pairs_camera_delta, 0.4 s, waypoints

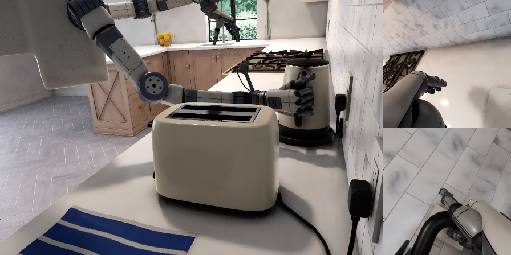R 343 -107 812, 96 -28 7, 16 34 -93, 0, tips 65 95 79, 22 35 66, 5 37 57, -12 37 59, -30 50 70. L 151 -378 1304, 11 93 35, -91 23 -35, 96, tips 15 12 123, 21 -106 124, 4 -106 125, -13 -107 122, -28 -104 102. Camera 383, -8 -94 -34

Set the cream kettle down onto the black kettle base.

R: position x=+2 y=+10 z=+2 rotation rx=+1.0 ry=-0.1 rz=-0.1 thumb thumb_x=-1 thumb_y=+0 thumb_z=+1 index index_x=+1 index_y=+1 index_z=-5 middle middle_x=+0 middle_y=+3 middle_z=-2 ring ring_x=+0 ring_y=+1 ring_z=-3 little little_x=+0 little_y=+0 little_z=+0 | L: position x=-1 y=+0 z=+0 rotation rx=+0.0 ry=+0.0 rz=-0.1
